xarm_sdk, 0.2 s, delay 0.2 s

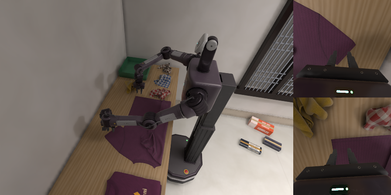R 534 -258 92, 0 0 -100, -100 0 0, 33. L 646 238 103, 0 0 -100, 100 0 0, 33. Base. Camera 248 840 1145, 13 -70 -70, -98 -21 2
right.set_servo_cartesian([533.9, -257.6, 92.4, 179.9, -0.2, -90.0])
right.set_gripper_position(254)
left.set_servo_cartesian([646.3, 237.6, 102.9, -179.8, -0.1, 90.2])
left.set_gripper_position(255)
base.move(0.0, 0.0, 0.0)

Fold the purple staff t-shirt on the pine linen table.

right.set_servo_cartesian([533.7, -257.7, 92.6, 179.9, -0.2, -90.0])
base.move(43.2, 0.0, 0.0)
